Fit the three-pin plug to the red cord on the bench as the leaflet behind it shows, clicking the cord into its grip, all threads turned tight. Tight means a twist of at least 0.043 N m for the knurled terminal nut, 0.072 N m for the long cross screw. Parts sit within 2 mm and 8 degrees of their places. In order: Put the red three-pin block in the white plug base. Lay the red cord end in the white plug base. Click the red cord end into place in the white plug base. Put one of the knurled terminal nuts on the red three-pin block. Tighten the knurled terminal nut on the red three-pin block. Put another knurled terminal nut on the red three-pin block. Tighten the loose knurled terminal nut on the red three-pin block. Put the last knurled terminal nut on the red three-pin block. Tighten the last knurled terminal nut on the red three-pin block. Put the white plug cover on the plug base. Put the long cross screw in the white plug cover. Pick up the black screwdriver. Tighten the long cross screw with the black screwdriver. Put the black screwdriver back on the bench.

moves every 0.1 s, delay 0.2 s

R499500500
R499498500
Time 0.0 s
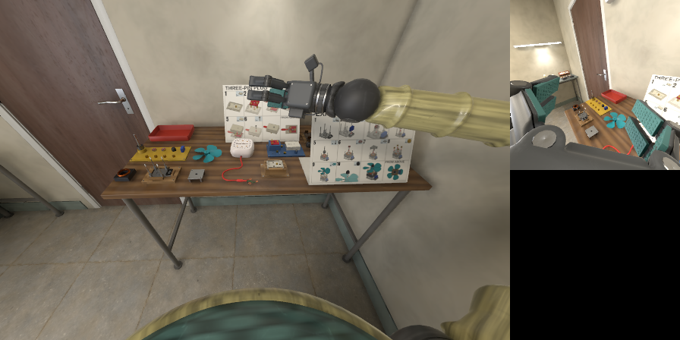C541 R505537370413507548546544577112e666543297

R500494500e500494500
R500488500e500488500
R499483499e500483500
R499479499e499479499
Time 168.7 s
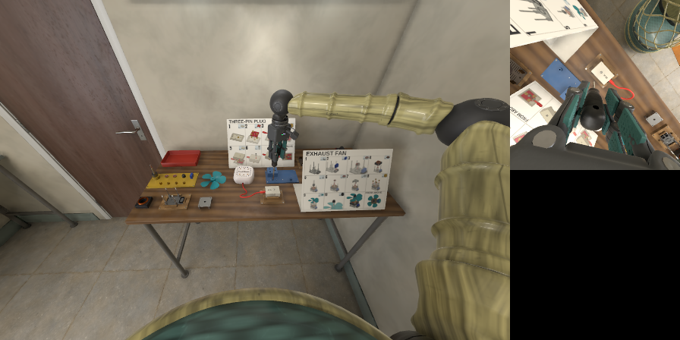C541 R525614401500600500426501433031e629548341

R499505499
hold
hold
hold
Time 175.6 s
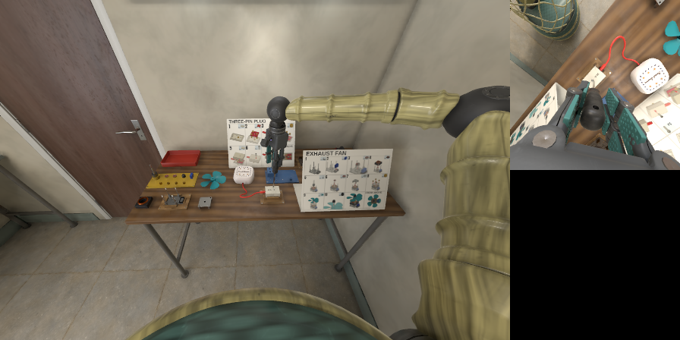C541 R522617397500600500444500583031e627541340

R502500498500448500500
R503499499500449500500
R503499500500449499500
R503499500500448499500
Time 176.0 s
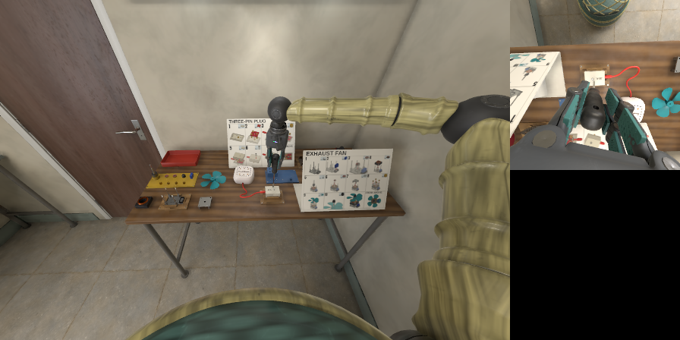C541 R523617396500600500402500520031e629545340

R502500501500448499500e503511501
R502500501500455500500
R502500501500465500500
R501499501500479500500
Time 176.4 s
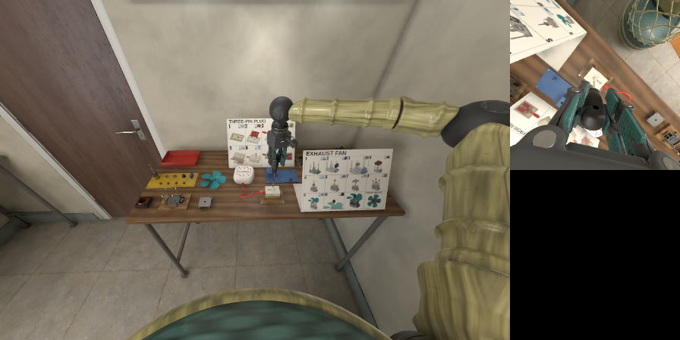C541 R525617397500600500415501447031e631548340

hold
hold
R500500500500500500500
hold
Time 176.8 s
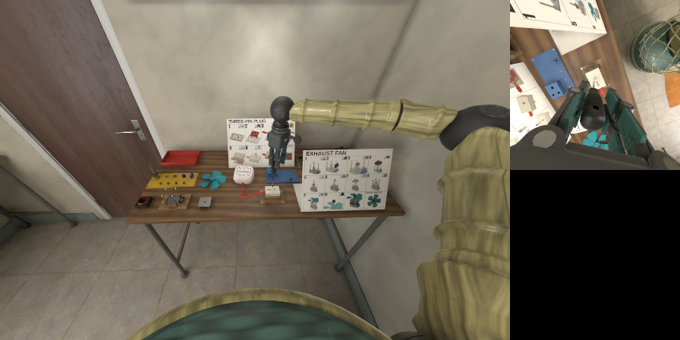C541 R525617397500600500438500421031e631550340

hold
hold
R499499499
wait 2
R499499499
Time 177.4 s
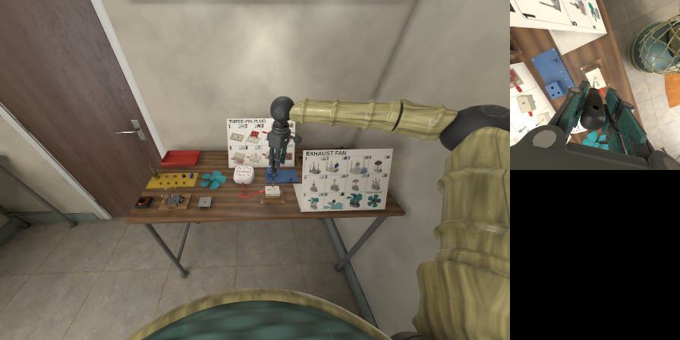C541 R525617397500600500438500421031e631550340

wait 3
R501500499
R502501497
R503502496
R503503496
R502505498
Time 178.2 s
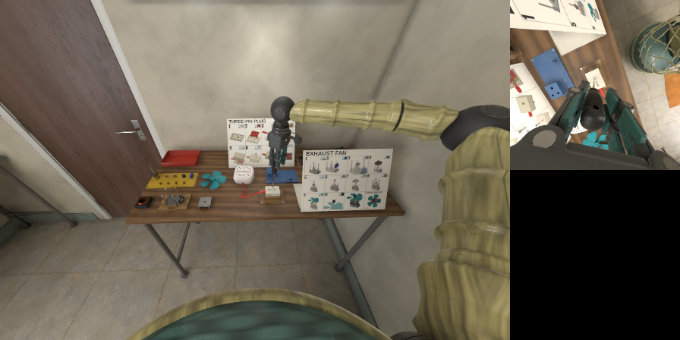C541 R526617396500600500438500421031e632550339

R500505499
R499504500
R499503499
hold
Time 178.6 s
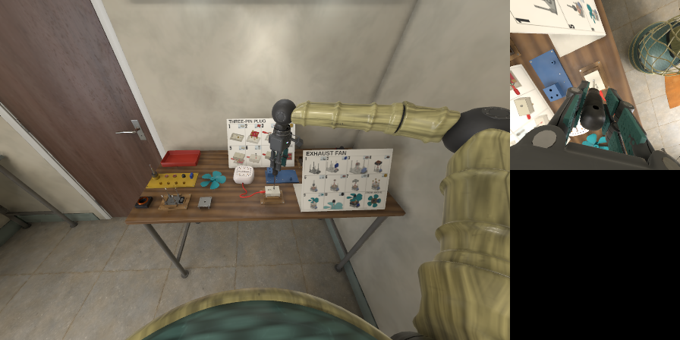C541 R527619395500600501438501421031e633550339

R499503500
hold
hold
R498503499499519501500
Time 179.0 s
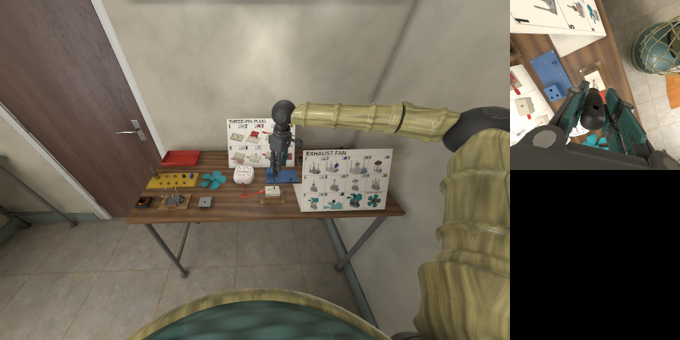C541 R527619396501600501438501421031e633550339

R497503498500538501500
R496503498500548501500e499497500
R496503499499550501500e498498501
R496503501499551501500e497496501
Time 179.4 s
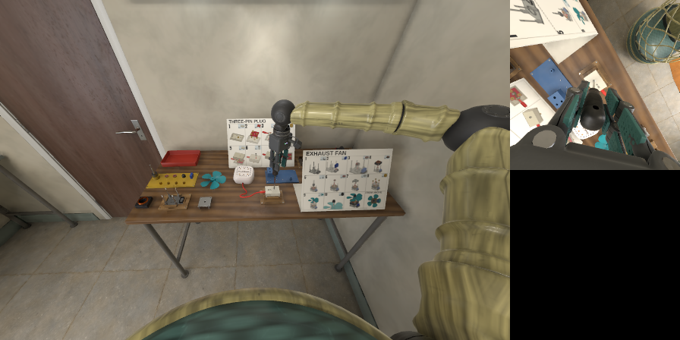C541 R526619395501600501415501448031e632549340

R496503501499553501500e496494501
R496503501500554501500e498494500
R496503502500553501500
R496503503500553501500
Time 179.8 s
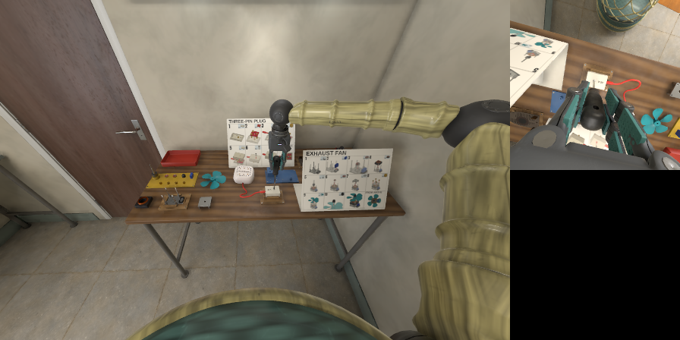C541 R525619395500600500401500511031e630546340

R497503503500554501500
R498503503500554501500
R499503504501553501500e498496500
R500503504500553501500
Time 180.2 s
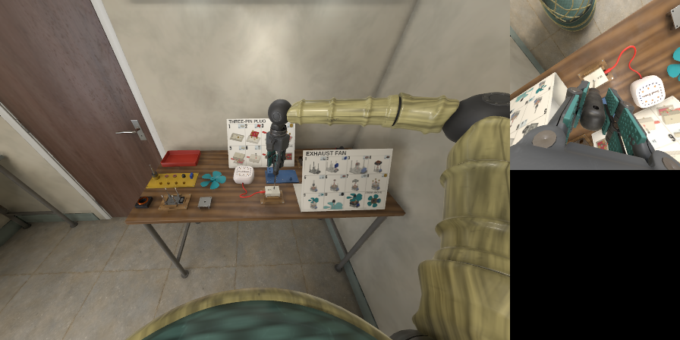C541 R523619396500600500446500584031e628541340

R501503504500554501500
R501504504500554500500
R501504503500554500500
R502504503500554500500
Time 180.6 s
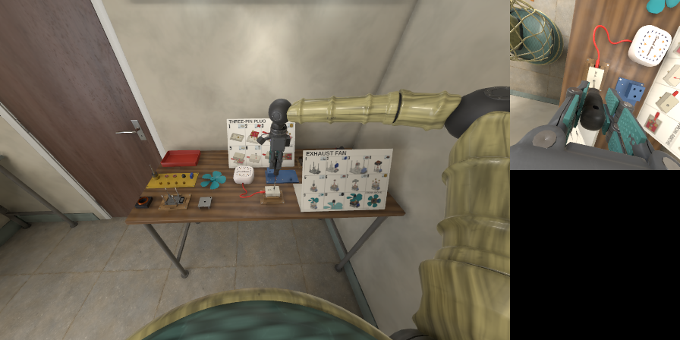C541 R523619398499600500511500599031e627539340

R503504502500553500500e498492498
R504504501500553500500e499494498
R504504501500554500500
R504504500500554500500
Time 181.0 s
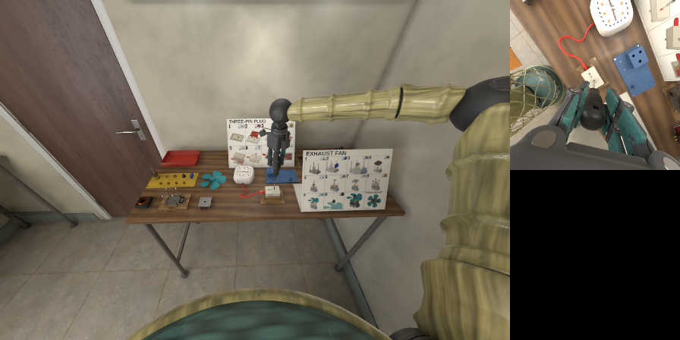C541 R524619399499600501578500563031e626535339

R504504499500553500500
R503504498500553500500
R503504498499553500500
R502504498499545500500e497492498
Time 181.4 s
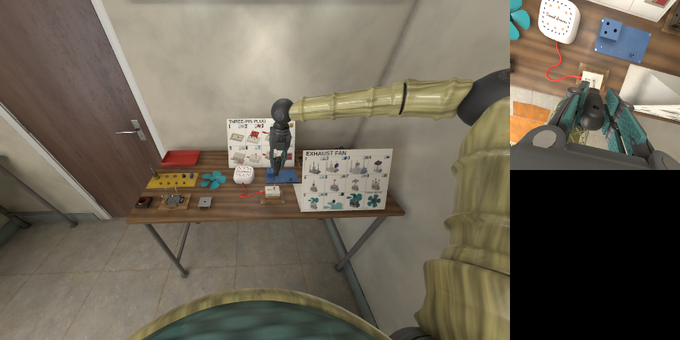C541 R526619399499600501599501490031e625530337

R501504498499534500500
R501504499499520500500
hold
hold
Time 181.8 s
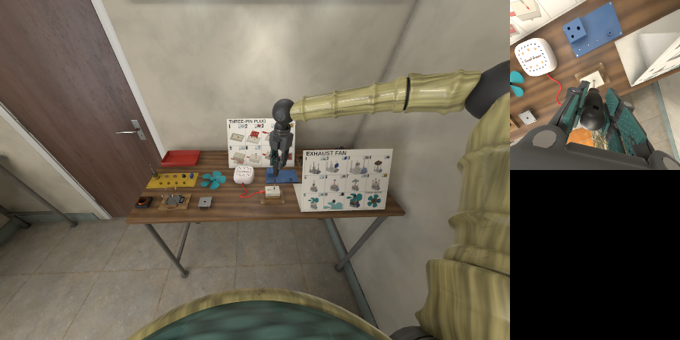C541 R527619398500600501573501432031e624526336

R499500500499496499500
R499496501499489499500
R499494501499481499500
R498495502500473500500
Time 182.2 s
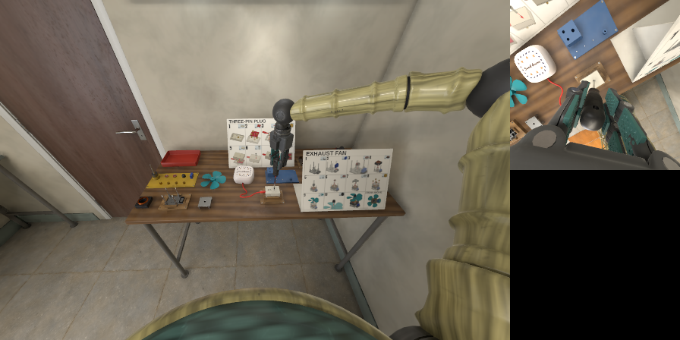C541 R527619398500600501570501429031e624525335

R497498502500463500500
R496499502500456500500
R495499502500451500500e503514505
R495500501500447500500e503515505
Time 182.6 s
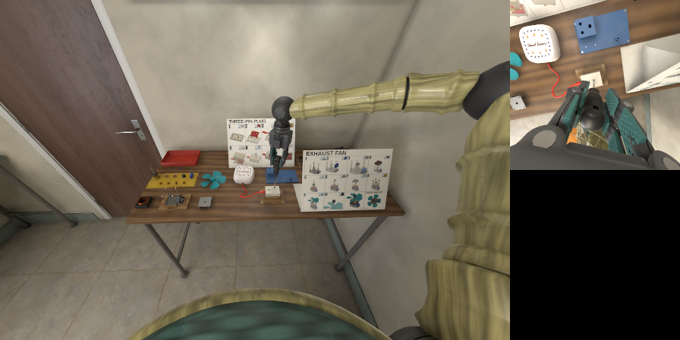C541 R526617399500600500592500461031e624527336

R495500500500446500500e502514505
R495499499500446500500e502512504
R496499498500446500500e502512504
R496500498500446500500e502510503
